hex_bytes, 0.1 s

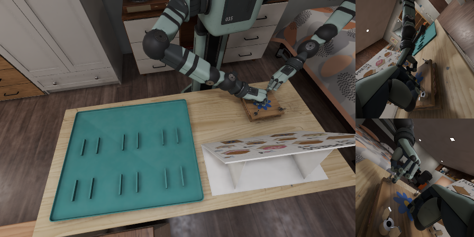R 339 576 423, 47 88 -1, 83 -44 -34, 0, tips 17 37 68, 15 40 104, 5 36 62, -8 34 55. L 387 562 484, -22 96 -19, 73 29 62, 0, tips 18 -37 68, 14 -40 105, 5 -36 63, -9 -34 56. Base. Camera 619, -3 85 52, 100 4 0

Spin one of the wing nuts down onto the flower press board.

800800800800800800FFF8008008007FA81180080080080080080080083085D7E3800800800FFF800800800800800800800800800800800800800800800
